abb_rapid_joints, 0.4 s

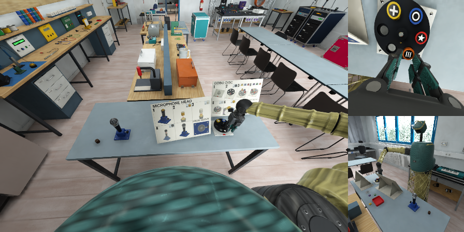R joints 96 85 61 119 78 69 48, 528 -503 937, 0 0 -100, -20 -98 0, 26. Torso joints 809. Base. Head -10 50. Camera 126 -15 1653, 63 -11 -77, -17 -98 0
MoveAbsJ [95.6,85.2,60.6,119.3,78.3,69.1,47.7], vmax, fine, tool0;
g_MoveTo 26.2;
Set_torso [808.8];
Set_base [0.0,0.0,0.0];
Set_head [-10.1,50.0];

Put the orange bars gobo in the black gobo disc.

MoveAbsJ [94.9,84.7,60.0,118.9,77.8,67.8,49.5], vmax, fine, tool0;
g_MoveTo 0.0;
Set_base [0.1,0.0,0.0];
